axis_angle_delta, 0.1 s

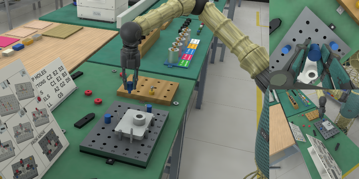R 685 -304 184, -1 -1 -100, -100 4 1, 25. Base. Camera 842 889 815, -13 -87 -48, -99 13 3

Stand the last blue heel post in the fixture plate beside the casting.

position: 0.8 5.3 0.6; rotation: 0.25 -0.22 -0.94 2.1; gripper: 1.9
base: 0.0 0.0 0.0
